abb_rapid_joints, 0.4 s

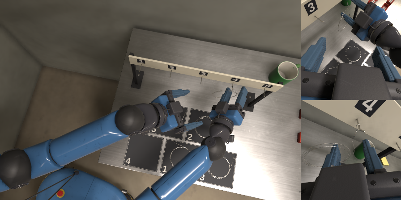R joints 28 25 66 55 -26 -105, 742 -470 1047, 97 -10 -24, 11 -70 71, 46. L joints -46 42 61 3 -49 -3, 611 -344 1118, 54 -61 -57, -75 -66 0, 94. Torso joints 786. Base. Camera 392 -310 1913, 24 11 -96, 38 -93 -1
T_ROB_R: MoveAbsJ [27.6,24.9,65.5,55.5,-26.1,-104.9], vmax, fine, tool0;
T_ROB_R: g_MoveTo 46.1;
T_ROB_L: MoveAbsJ [-45.9,42.3,61.4,2.9,-48.8,-3.4], vmax, fine, tool0;
T_ROB_L: g_MoveTo 94.0;
Set_torso [786.0];
Set_base [0.0,0.0,0.0];

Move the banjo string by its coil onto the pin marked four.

T_ROB_R: MoveAbsJ [28.8,21.7,70.0,54.7,-28.0,-104.0], vmax, fine, tool0;
T_ROB_L: MoveAbsJ [-45.9,42.3,61.6,2.8,-48.8,-3.4], vmax, fine, tool0;
Set_base [0.0,-0.1,0.0];
